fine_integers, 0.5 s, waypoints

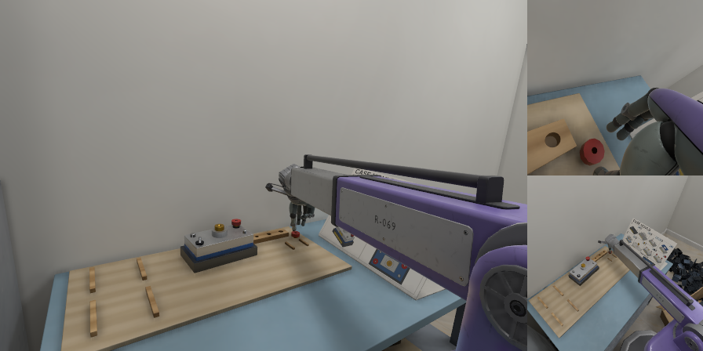R 857 -94 65, 0 0 -100, 69 -72 0, 42, tips 15 19 122, 24 76 123, 6 76 123, -9 31 78, -18 32 70. Base. Camera -63 308 473, 94 -27 -23, -27 -96 4
85715,-9406,6505,-29154,-11697,27,4247,1514,1871,12221,2417,7620,12325,596,7615,12322,-861,3116,7824,-1823,3208,7000,0,0,0

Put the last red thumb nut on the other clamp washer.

86474,-9198,3249,-29155,-11703,32,4258,1529,1863,12218,2450,7566,12338,594,7619,12319,-857,3105,7726,-1809,3228,7058,21,21,4
